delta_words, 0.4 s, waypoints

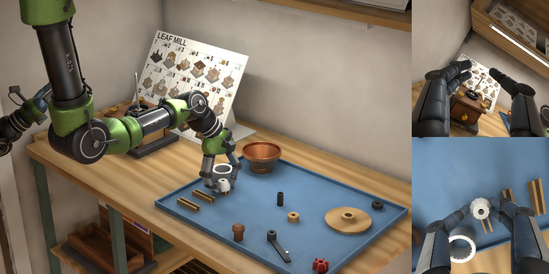R 23 852 1458, 10 95 -28, -84 -7 -53, 30, tips 0 -25 146, 12 22 147, -12 22 147. L -421 632 1669, 56 -37 75, 60 -45 -67, 30, tips 0 24 145, 12 -23 146, -12 -23 146. Base. Camera 880, -1 44 90, 100 3 0

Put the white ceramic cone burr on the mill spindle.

R right 0 close 17t500515495i500488496m500490496 L right 0 close 1t500500500i500500500m500500500 B500500500
